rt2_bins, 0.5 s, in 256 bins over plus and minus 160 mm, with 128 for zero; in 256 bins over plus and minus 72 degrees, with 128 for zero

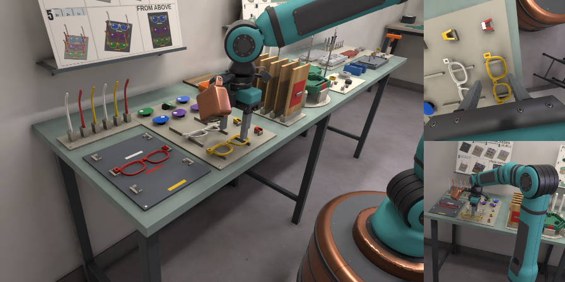R 616 -17 814, 1 0 -100, -76 65 0, 58. Camera 669 657 1173, 0 -86 -51, -100 -4 6

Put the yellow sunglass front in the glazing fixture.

0 120 124 125 128 128 128 121
